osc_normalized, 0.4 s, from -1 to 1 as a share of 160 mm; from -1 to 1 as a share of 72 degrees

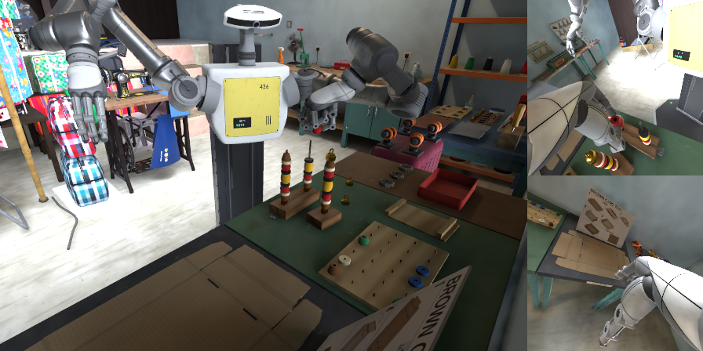R 424 -473 1079, 0 0 -100, 100 0 0, 104, tips 9 -10 133, 25 112 135, 7 113 135, -11 113 131. L 496 59 1044, -21 5 -98, 23 97 0, 10, tips 17 -33 122, 18 -69 123, 7 -49 68, -11 -46 61. Base. Camera 1205 -360 1305, -84 31 -44, 34 94 1

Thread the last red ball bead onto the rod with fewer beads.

[0.000, 0.000, 0.000, 0.000, 0.000, 0.000, -1.00, 0.000, 0.000, 0.000, 0.000, 0.000, 0.000, 0.000, 0.000, 0.000, 0.000, 0.000, 0.000, -0.111, 0.024, -0.090, 0.001, -0.003, -0.050, 1.00, 0.000, 0.000, 0.000, 0.000, -0.006, 0.005, 0.000, 0.000, 0.000, 0.000, 0.000, 0.000, 0.000, 0.000, 0.000]
